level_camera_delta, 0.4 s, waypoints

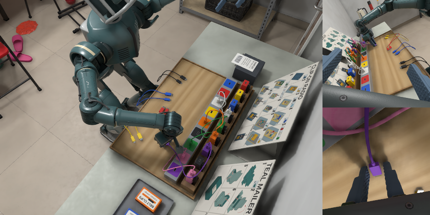R 24 1054 517, -9 99 12, -79 0 -61, 25. L 301 777 1054, -58 19 -79, -56 61 56, 110. Base. Camera 1081, 0 84 55, 100 0 0

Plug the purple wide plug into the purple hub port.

R500500500500500500475 L500500500500500500500 B500500500
